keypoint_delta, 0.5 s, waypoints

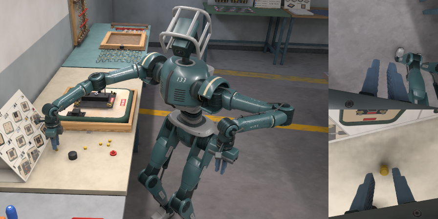R -522 995 1315, 0 100 0, 0 0 100, 30. L 265 844 987, 0 100 1, -78 -1 62, 14. Base. Camera 1030, 2 50 87, 100 -4 0

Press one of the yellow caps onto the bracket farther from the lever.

R499519502499501530500501470 L500500500 B500500500
